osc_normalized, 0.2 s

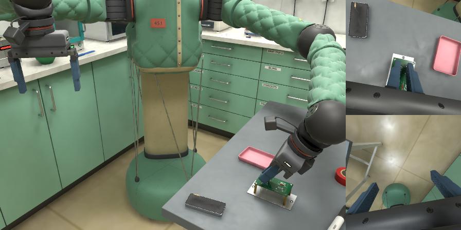R 853 -331 267, 0 0 -100, 0 -100 0, 110. L 958 167 54, -35 -36 -87, -76 65 3, 13. Camera 1519 -115 518, -89 9 -45, 10 99 -1

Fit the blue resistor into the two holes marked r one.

[0.002, -0.001, -0.002, 0.000, 0.000, 0.000, -1.00, 0.013, 0.004, 0.119, 0.000, 0.000, 0.000, 0.76]
